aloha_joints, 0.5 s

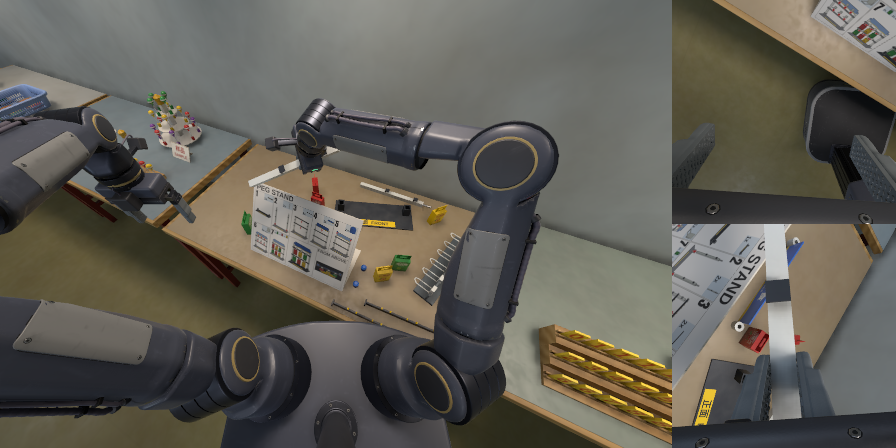R joints -20 42 27 78 -51 49 -50, 568 102 407, 50 29 -81, 77 28 58, 19. L joints 18 3 -2 93 -19 77 -17, 370 412 401, 0 0 -100, 0 -100 0, 110. Torso joints 567. Base. Head 0 54. Camera 45 1 831, 58 0 -81, 0 -100 0
[0.315, 0.054, -0.036, 1.624, -0.333, 1.352, -0.296, 1.00, -0.353, 0.736, 0.477, 1.359, -0.888, 0.849, -0.869, 0.18, 0.567, 0.000, 0.000, 0.000, 0.002, 0.950]

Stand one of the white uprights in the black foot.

[0.315, 0.053, -0.035, 1.622, -0.333, 1.355, -0.296, 1.00, -0.353, 0.813, 0.477, 1.166, -1.087, 0.979, -1.379, 0.00, 0.566, 0.000, 0.000, 0.000, 0.003, 0.950]
